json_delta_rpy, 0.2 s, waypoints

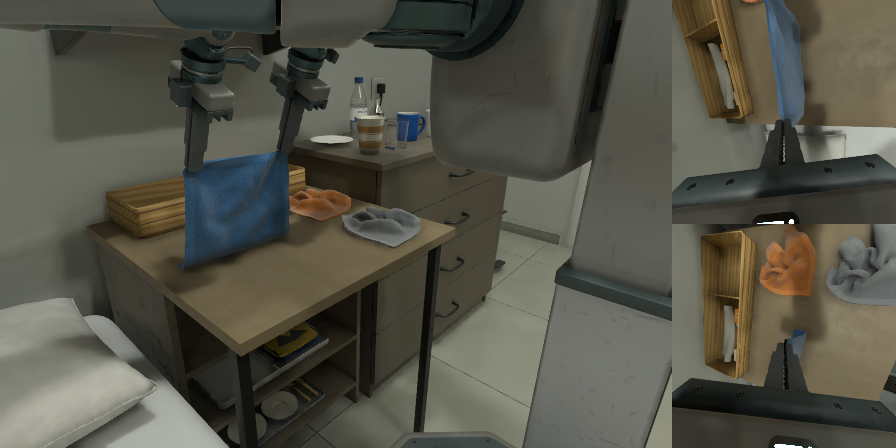R 549 14 982, 40 0 -92, -92 0 -40, 3. L 547 232 982, 40 0 -92, -92 0 -40, 4. Base. Camera -176 597 1160, 65 -67 -37, -72 -70 -1

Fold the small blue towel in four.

{"right": {"position": {"x": -28.1, "y": -0.3, "z": -25.1}, "rotation": {"roll": 0.0, "pitch": 1.5, "yaw": 0.0}, "grip": 0.04}, "left": {"position": {"x": -27.4, "y": -0.5, "z": -24.5}, "rotation": {"roll": 0.0, "pitch": 1.5, "yaw": -0.1}, "grip": 0.04}, "base": {"forward": 0.0, "left": -0.2, "turn_left": 0.0}}
